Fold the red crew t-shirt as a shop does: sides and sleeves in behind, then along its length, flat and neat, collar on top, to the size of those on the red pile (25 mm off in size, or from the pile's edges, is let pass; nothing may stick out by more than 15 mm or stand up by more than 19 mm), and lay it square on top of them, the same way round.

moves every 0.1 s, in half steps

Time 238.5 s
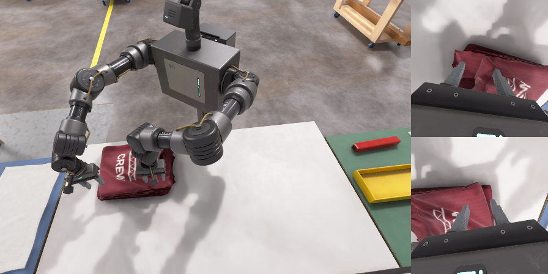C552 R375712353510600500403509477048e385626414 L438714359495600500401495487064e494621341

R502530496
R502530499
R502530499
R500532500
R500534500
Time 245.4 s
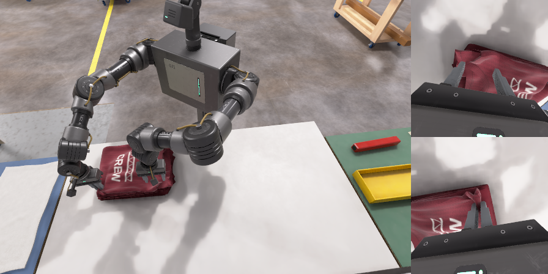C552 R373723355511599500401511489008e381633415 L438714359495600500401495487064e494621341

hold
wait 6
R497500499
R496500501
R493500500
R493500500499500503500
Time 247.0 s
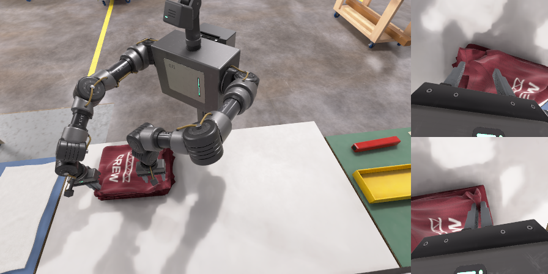C552 R370723355509600500401509489008e382634415 L438714359495600500401495487064e494621341

R492502498499500503500
R492500498
R492500498
R489500498499500503500
R490502500
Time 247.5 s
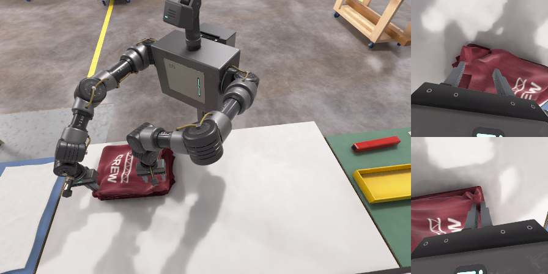C552 R368723354508600500401508489008e383635414 L438714359495600500401495487064e494621341

R492500498
R493500500
hold
hold
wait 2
R497502499501502502510
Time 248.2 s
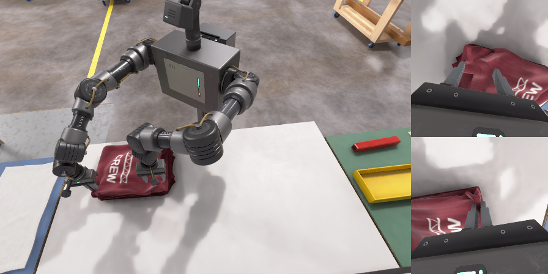C552 R367723354507600500401507489008e383635414 L438714359495600500401495487064e494621341

R494504499501502502513
R492504498
R492502498499498503509
R490500500
R490500500499500503508
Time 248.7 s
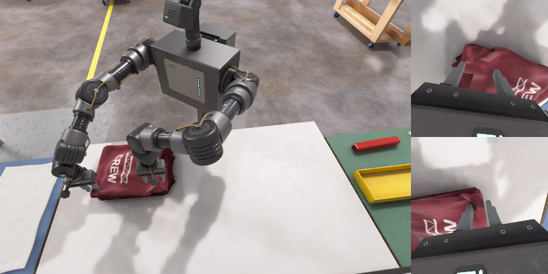C552 R365723354506600500401506489030e384636413 L437714359495600500401495487064e494621341

R487500499
R490502500499500503506
R490502500
R493500500499500503504
R494500499501500502500
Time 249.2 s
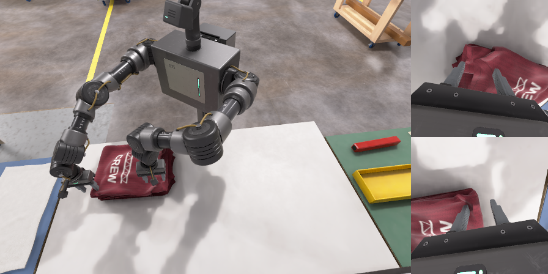C552 R363724354504600500401504489048e384637413 L438714359495600500401495487064e494621341

R497500499
R497498499
R497492499500500500503
R498486501
R500482500e500490500
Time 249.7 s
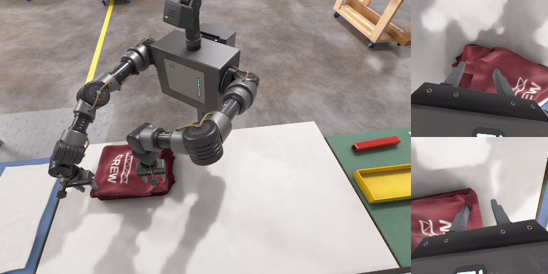C552 R362722354504600500401504489051e385637413 L437714359495600500401495487064e494621341

R500478500e500488500
R501474502e501486502
R504472502
R506474506
R512476511
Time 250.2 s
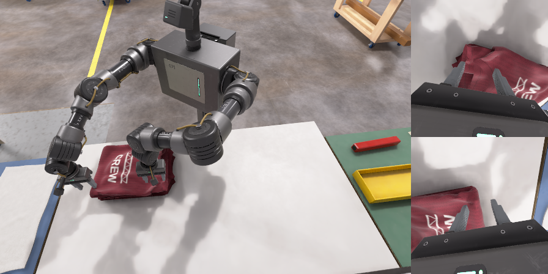C552 R363717354504600500401504489051e384633413 L438714359495600500401495487064e494621341

R516476516499500503500
R523474520
R530472526
R535470530501500502500
R538470532
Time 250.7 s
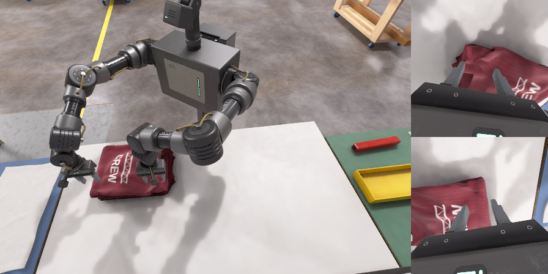C552 R367711358502600500401502489051e377623419 L437714359495600500401495487064e494621341

R540472534501500502500e470470530
R538474532499500503500e472478526
R528480524e482482520
R518486517
R508494509
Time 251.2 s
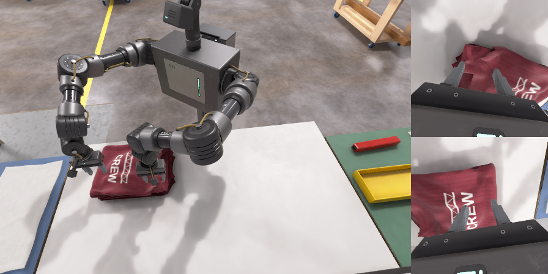C552 R376705366500600499401500489051e371617425 L437714359495600500401495487064e494621341

hold
hold
R506500506
R512500514 L500500500500502500500
R521500524 L499500498500506500500
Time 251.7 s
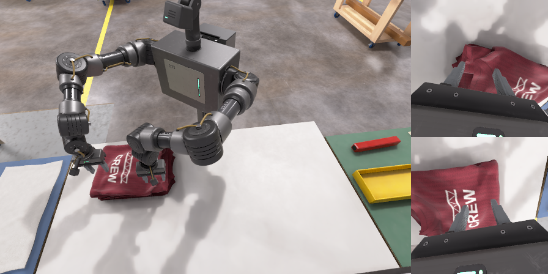C552 R378705368500600500401500489051e370616426 L437714359495600500401495488064e494621341

R529500536 L498500497499508498497
R536500543 L498500497499508498500
R539498546 L498500497499508498500
R540498545 L498500497500510500497
R545500545 L498500497500510500496
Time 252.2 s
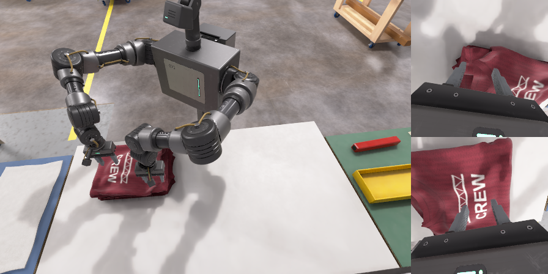C552 R385705377500600499401500489051e365615431 L437714358496600500400496494059e493620341

R546500544 L498500497501510497500
R545500542502498499497 L498500497501510497500
R544500540 L497500495499510498500e493492504
R544500540 L497500495500510500497
R546500539 L498500497500510500500
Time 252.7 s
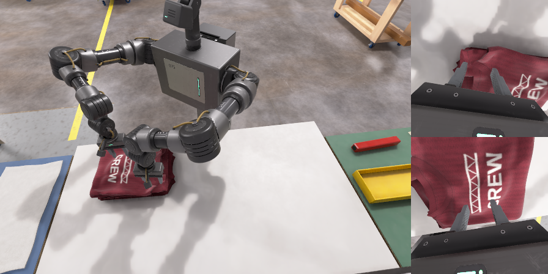C552 R397705388500600500401500488048e363614434 L436714357497600500400497504054e492619342

R546500536500498500500 L498500497499510498500
R548500535 L498500497499510498500
R550502534 L497500495499510498497
R550502534500498500500 L499500496500510500500
R551504533502498499497 L498500497500510500500
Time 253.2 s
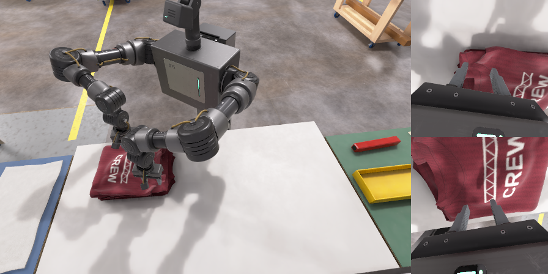C552 R408705396500600499401500487048e364614432 L436714356498600500401498512051e491619343

R555506531502496499500 L498500497499510498500
R555510531e526500478 L498500497499510498497
R555512531 L497500495499510498500
R553512529500498500500 L498500497502510499500
R553514525 L498500497502510499500
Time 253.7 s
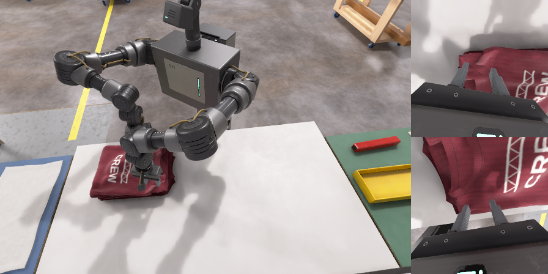C552 R421708404500600500401500485045e370614427 L435714355499600500402499520048e490619343

R551518521500498500500 L498500497499510498497
R544524516 L498502497499508498500
R538528513 L498500497499508498500
R526524509 L498500497500506500500
R518518505
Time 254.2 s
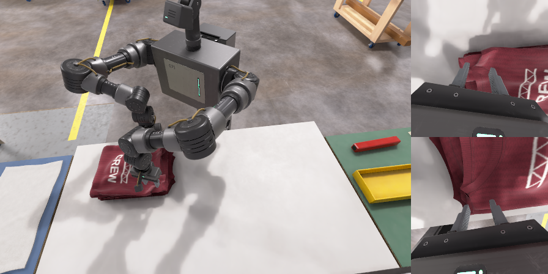C552 R430713407500600500401500484045e376619421 L434714354500600500404500527045e489618344

R509510503 L500500500500502500500
L500500500
hold
hold
R499500498499500496500 L500500500500504500500
R502500496500500490500 L497502499500506500500
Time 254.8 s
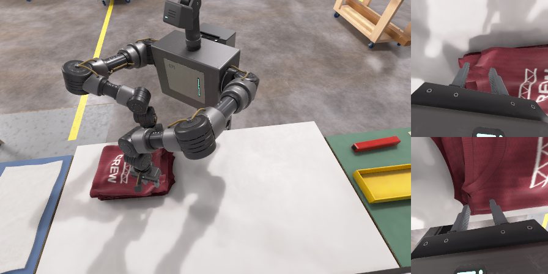C552 R431714407501600500401501484045e377620420 L434714354500600500404500528045e489618344

R504502495500502483500 L493504497500510500500
R507502496500504478500 L491508497500514500500
R507504496499504477500 L492510496500514500500
R507504496500502478500 L494510499500514500500
R505506497499502481500 L496510498500510500500
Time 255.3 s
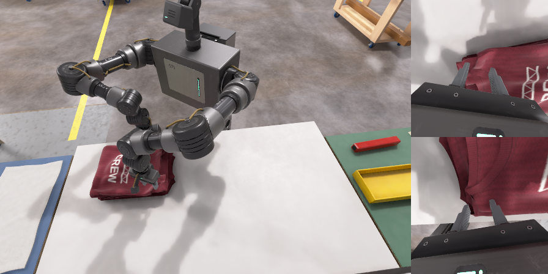C552 R432715406517599500402517486045e367626426 L433716354500600500407500538045e487619345

R505506497499502484500 L496512498500508500500
R503508498499502488500 L497512499500506500500
R503510498500500493500 L497514499
R502512499 L500514500
R500514500 L502516499
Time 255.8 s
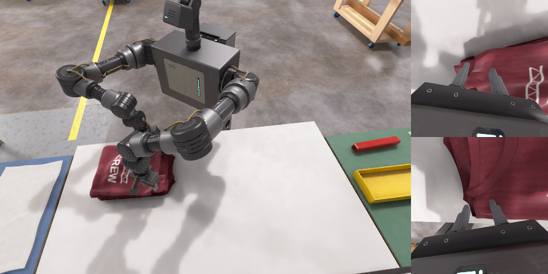C552 R433717405525597500404525487045e363631429 L432719353500600500409500542045e486622345

R500516500 L500518500
R500520500 L500520500
R500520500 L500518500
R501516502 L500512500
R500508500 L500506500
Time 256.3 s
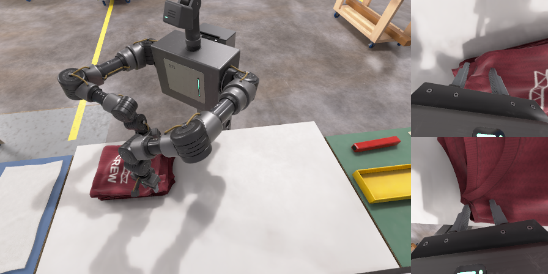C552 R433721405525597500404525487045e363634429 L432723353500600500409500542045e486625345

hold
R500500500
hold
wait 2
R498500501502500492493 L498500501500502500494
R496500501500500486490 L497500502500502500489
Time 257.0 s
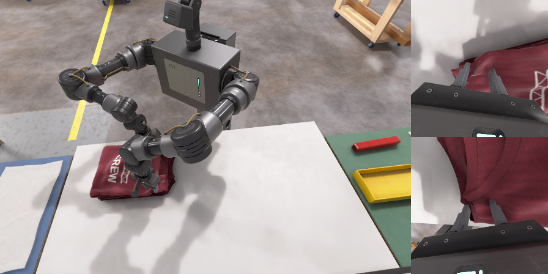C552 R433722405528596500405528487043e362635429 L432723353500600500409500542035e485625345

R492500498499502481500 L495502503500500500500
R492500498500500486492 L493502504500500500495
R493500500499500488500 L493500504
R496500501500500493496 L495500503500500500495
R496502501 L495500503
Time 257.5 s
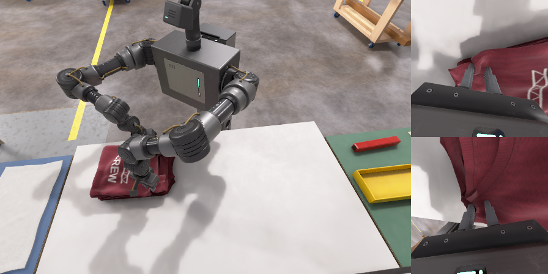C552 R431722405537593500408537488024e355639436 L431724354500600500409500542024e484625345

R494502499501500497495 L495500503500500500495
R494502499 L494500502
R494502499499500498495 L494500502500500500495e493492507
R494502499e498494501 L494500502e491492508
R493502500499500503496 L495500503500500500495e493498504
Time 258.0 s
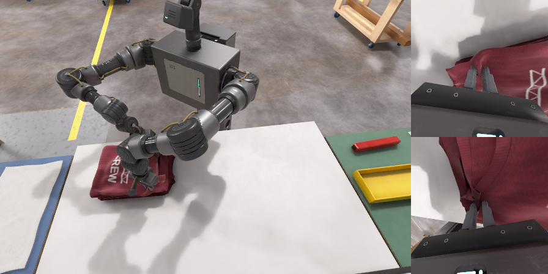C552 R430722405538592499408538487010e354640438 L429724355500600500409500542009e483624347

R493500500501500504500 L492500503
R494502499501500504497 L495500503500500500497
R494502499499500506500 L494500502
R494502499499500506504 L495500503500500500504
R496500501501500504500
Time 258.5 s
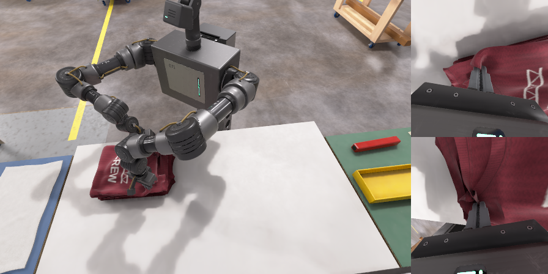C552 R429722405535594499407534487004e355638436 L428724355500600500409500542003e481625347

L498500501
R500500500
R500500500500500500495 L500500500500500500495
hold
hold
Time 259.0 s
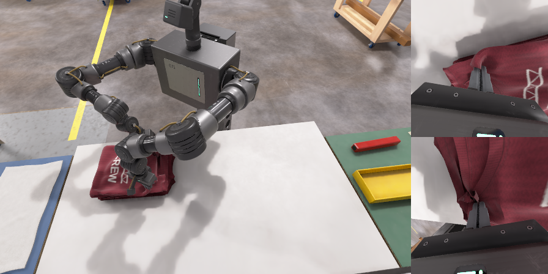C552 R428722405534594499407534487002e356637436 L428724355500600500409500542003e481625347

hold
hold
R500502500
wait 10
R501498502499500503500 L501498502
R501496502501500504500 L502494503
R502496503500498507500 L504490502499498503500
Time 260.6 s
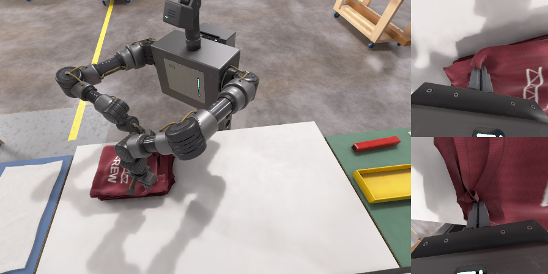C552 R428722405533594499406533488002e356637435 L428723356500600500409500542002e482624347

R504496502500498507500 L507490503
R505496504500498510500 L508490502499498503500
R503496505500498510500 L508492504499498503500
R503498505500498510500 L508494504501498504500
R503498505500498510500 L509496506501498504500
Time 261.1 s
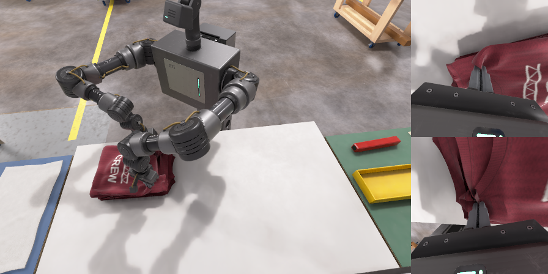C552 R429721406526597499404526486002e360634432 L430721356497600500409497540002e485623346

R505500504501498512500 L509498506501498504500
R505500504501498512500 L511498505
R503500505501498512500 L511500505501498504500
R503500505501498512500 L512500507501498504500
R504500507501498512500 L510500508501498504500
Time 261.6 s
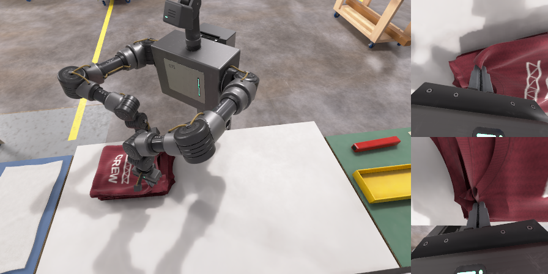C552 R430721407517599500403517484002e365631427 L432721358494600500408494539002e489623343

R504500507501498512500 L512500507501496504500
R504500507499498513500 L512500507501496504500
R504500507499498513500 L513500508501496504500
R504500507499498513500 L512500507501498504500
R504500507501498512500 L513500508501498504500
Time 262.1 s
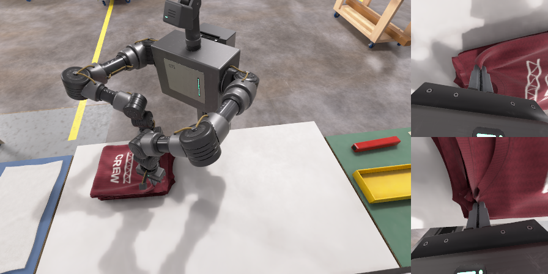C552 R431721408507600500402507483002e372628421 L435721359490599500407491537002e493623341

R504500507501498512500 L513500508501496504500
R506500508502498513500 L513500508502496506500
R506500508500498514500 L516500509502496506500
R506500508500498514500e542480476 L516500509502496506500
R506500508500498514500e549474476 L516500509500496507500
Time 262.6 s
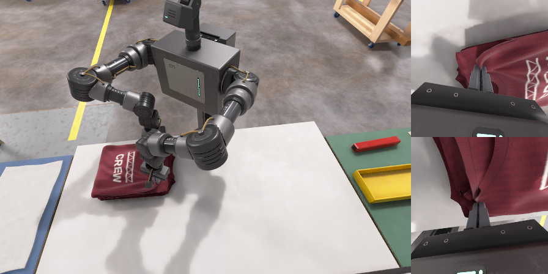C552 R432721410496600500402496481002e381625416 L438721361485599501407486534002e498624338

R506498508500498514500e555470478 L516500509502496506500
R506500508502498513500e556474479 L517500510501494504500
R506500508502498513500 L516500509501494504500
R503500508501498512500 L514500510501496504500
R503500508500498510500 L510502508501498504500
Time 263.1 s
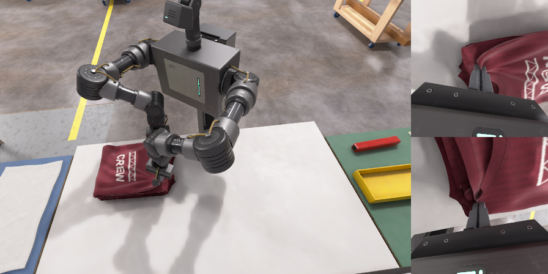C552 R434721412485599500403486480002e393620411 L441721363481598500406482530002e502625336

L506502506501498504500
hold
hold
hold
hold
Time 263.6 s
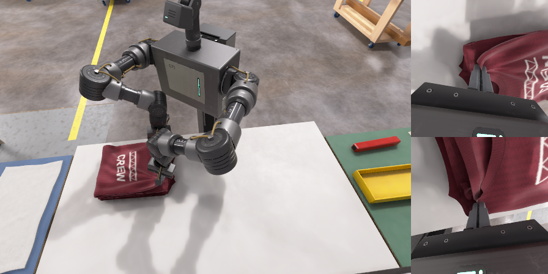C552 R434722412483599500404483479002e395620411 L442721364479598500406480529002e503625336

R503500501501498502500 L502500499
R504500502 L502500499500498500500
R507500503502496503500 L503500498
R507500503501494504500 L503500501501496502500
R507500503501494504500 L503500501
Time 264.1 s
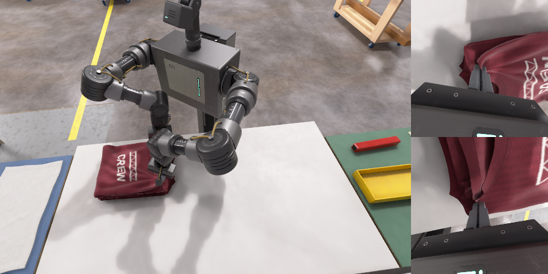C552 R435722413481598501405482476002e398620410 L442721364479598500406479528002e504626336

R508500504501494504500 L503500501501496502500
R508500504501494502500 L503500498501496502500
R509500503501494502500
R508500502502494503500 L502500499501498502500
R509500503502494503500 L503500501501498502500
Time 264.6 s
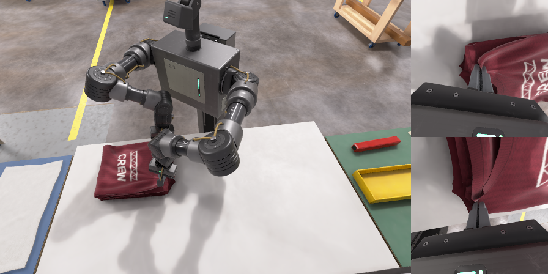C552 R436722414479598500406480472002e402620408 L443722364477597501406478525002e505626335

R508500504501494504500 L504500499501496502500
R508500504501496504500 L504502499501496502500
R505500504502496503500
R504500502501496502500 L502500499499498503500
hold
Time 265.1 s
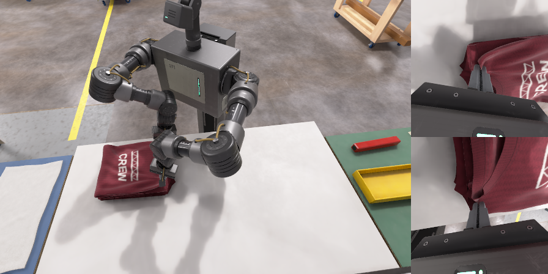C552 R438722414476597501408477468002e406620407 L444722364476597501406477523002e507627334

L500500500500498500500
hold
hold
hold
hold
